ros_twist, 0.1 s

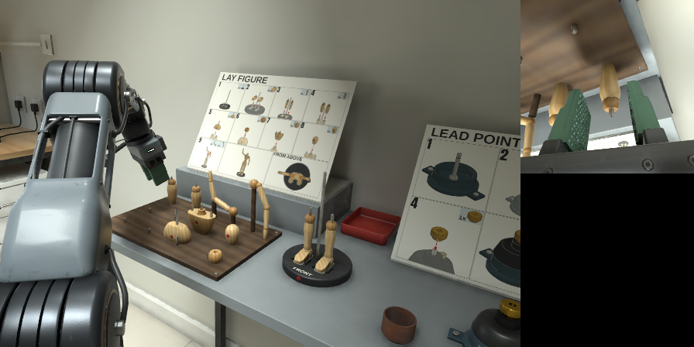R 469 447 85, 34 -7 -94, 18 98 0, 40. Base. Camera -28 -338 387, 72 63 -31, 67 -75 3

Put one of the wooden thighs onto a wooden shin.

twist: {linear: {x: 0.025, y: -0.013, z: -0.011}, angular: {x: -0.01, y: 0.00, z: 0.35}}
gripper: {position: 0.040}
cmd_vel: {linear: {x: 0.000, y: 0.000}, angular: {z: 0.00}}
